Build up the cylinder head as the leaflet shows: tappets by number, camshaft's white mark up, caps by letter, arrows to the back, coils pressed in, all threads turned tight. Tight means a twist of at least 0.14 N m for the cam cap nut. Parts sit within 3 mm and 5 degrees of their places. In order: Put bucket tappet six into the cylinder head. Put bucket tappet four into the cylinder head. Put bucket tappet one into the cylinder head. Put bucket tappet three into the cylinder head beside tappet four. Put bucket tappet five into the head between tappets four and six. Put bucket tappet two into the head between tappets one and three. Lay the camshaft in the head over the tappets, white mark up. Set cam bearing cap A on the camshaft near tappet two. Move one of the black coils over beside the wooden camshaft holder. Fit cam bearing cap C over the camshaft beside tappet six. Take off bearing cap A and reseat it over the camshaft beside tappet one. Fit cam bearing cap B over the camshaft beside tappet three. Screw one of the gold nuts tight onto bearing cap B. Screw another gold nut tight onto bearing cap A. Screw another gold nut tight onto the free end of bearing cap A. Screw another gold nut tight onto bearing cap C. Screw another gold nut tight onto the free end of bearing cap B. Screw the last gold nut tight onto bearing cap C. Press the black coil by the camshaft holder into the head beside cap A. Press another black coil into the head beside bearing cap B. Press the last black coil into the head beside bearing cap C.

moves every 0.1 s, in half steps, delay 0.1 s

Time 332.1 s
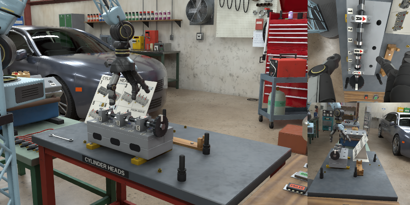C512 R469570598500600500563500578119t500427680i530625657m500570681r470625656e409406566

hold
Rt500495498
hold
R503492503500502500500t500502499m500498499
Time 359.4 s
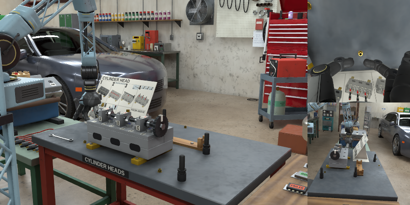C512 R419621672500600499431501573024t500475658i530625657m500523660r470625657e418444631

hold
hold
R493520499501486502500
R487540499501472502500
R489544500500474500500
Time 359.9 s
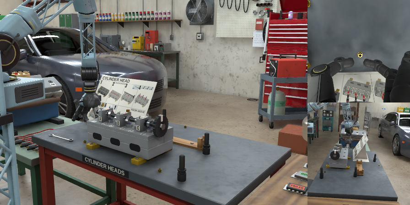C512 R418624672500600500426500568024t500475658i530625657m500523660r470625657e418445631

R494532500500484500500
R496522500502492499500
R500514500
R500506500
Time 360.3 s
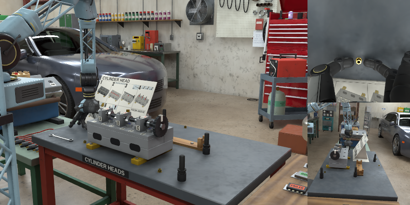C512 R417631672500600500419500559024t500475658i530625657m500523660r470625657e418451636

R500504500
hold
hold
Rt500503501m500497501
Rt500505501m500496501
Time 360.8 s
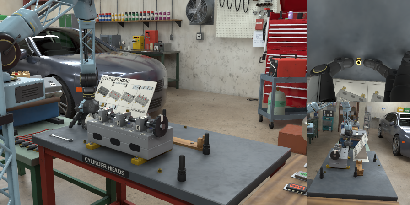C512 R417631672500600500419500559023t500476657i530625657m500522659r470625657e418451637

Rm500496501
Rt500504500m500495500
Rt500503500m500495500
Rm500495500
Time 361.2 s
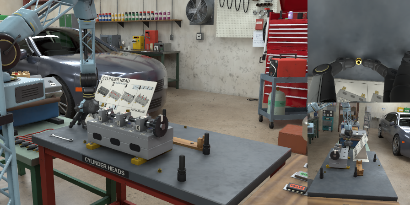C512 R417631672500600500419500559015t500480658i530625657m500518660r470625657e418451637

Rt500503501m500496501
Rt500499500m500499500r500499501
Rt500500499i500496503m500498498r500494505
Ri500493506m500498498r500493506
R500500500t500502500i500493506m500496499r500492506
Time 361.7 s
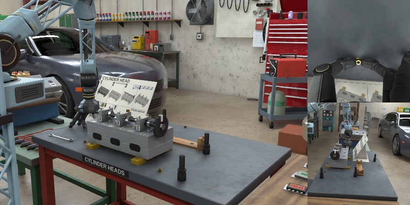C512 R417631672500600500419500559010t500481657i530624658m500515659r470623658e418451637

R500492500i500492506r500492506
R502486499i500492506r500492506
R500482500r500493505
R502472495498502501500t500503499i500493504r500493505
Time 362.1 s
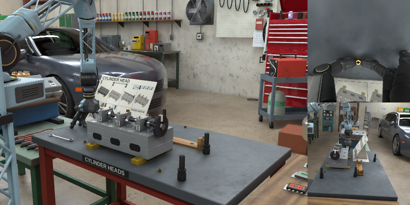C512 R417630672500600501419499559009t500481658i530615665m500514660r470614665e418450636

R509456485498506501500i500494504r500493504
R519434473500512500500i500494504
R525416462500518500500
R531406453500520500500
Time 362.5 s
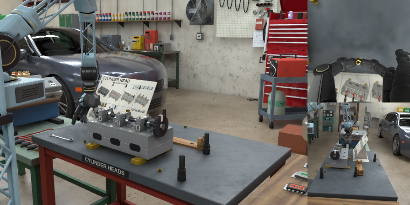C512 R419620669500600500422500563009t500482658i530608669m500514660r470606670e419442628

R535404449500522500500
R535402447498524501500
R535402447498524501500e496434394
R539408441498524501500
